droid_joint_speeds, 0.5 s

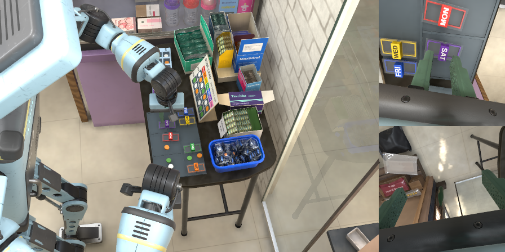R joints 74 39 -67 116 70 -102 70, 400 -164 950, 0 0 -100, 0 100 0, 110. L joints 48 42 -59 94 50 -82 134, 422 259 753, 0 0 -100, -100 1 0, 26. Torso joints 490. Base. Camera 415 -580 2066, 5 52 -85, 100 -6 2

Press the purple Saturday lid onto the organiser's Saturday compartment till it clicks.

[0.00, 0.00, 0.00, 0.00, 0.00, 0.00, 0.00, 0.00, -0.05, -0.05, -0.01, -0.10, -0.06, 0.09, 0.02, 0.82, 0.000, 0.000, 0.000, 0.000]
